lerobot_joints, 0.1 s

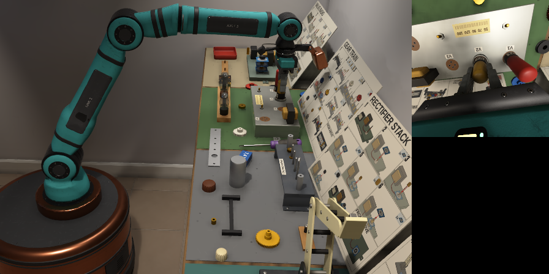R joints 17 24 70 0 86 0, 863 -246 943, 0 0 -100, 30 96 0, 29. Camera 67 -1564 1626, 30 80 -51, 94 -35 1
{"j1.pos": 17.0, "j2.pos": 24.2, "j3.pos": 69.7, "j4.pos": -0.2, "j5.pos": 85.7, "j6.pos": 0.3, "grip.pos": 26}

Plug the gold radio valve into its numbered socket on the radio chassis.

{"j1.pos": 17.0, "j2.pos": 24.2, "j3.pos": 70.4, "j4.pos": -0.2, "j5.pos": 84.9, "j6.pos": 0.2, "grip.pos": 0}
